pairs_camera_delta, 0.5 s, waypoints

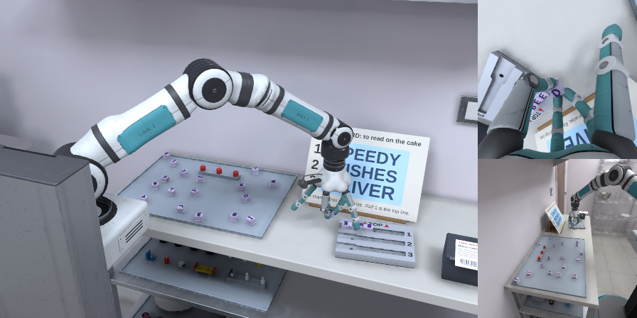R 266 155 1457, 1 89 45, 50 -40 77, 18, tips 0 -16 146, 99 -32 141, 10 15 146, -10 15 146, -90 -29 144. Base. Camera 860, -2 -89 -45

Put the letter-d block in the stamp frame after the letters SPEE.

position x=+13 y=+21 z=+5 rotation rx=-0.4 ry=-13.4 rz=-6.9 grip=-15 thumb thumb_x=+0 thumb_y=+12 thumb_z=-6 index index_x=+2 index_y=+0 index_z=-2 middle middle_x=-5 middle_y=-11 middle_z=-5 ring ring_x=+6 ring_y=-12 ring_z=-7 little little_x=+1 little_y=+0 little_z=+1 | base forward=+0 left=+0 turn_left=+0.0
